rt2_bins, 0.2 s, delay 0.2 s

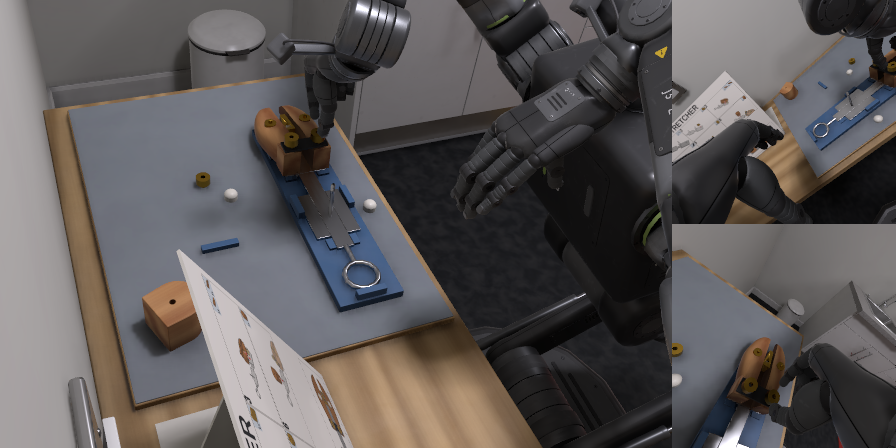R 440 -174 112, 1 1 -100, 0 -100 -1, 13, tips 15 27 124, 15 67 125, 7 43 71, -10 40 62, -22 39 57. L 310 106 208, 0 0 -100, -100 0 0, 96, tips 15 12 123, 21 -106 124, 4 -106 125, -13 -107 122, -28 -104 102. Camera 715 605 718, -27 -66 -70, -95 30 9

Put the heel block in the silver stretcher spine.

0 134 134 134 128 128 139 172 128 119 128 128 137 128 128 128 129 128 129 129 128 128 128 128 128 128 128 128 128 0 128 128 128 128 128 128 128 128 128 128 128 128 128 128 128
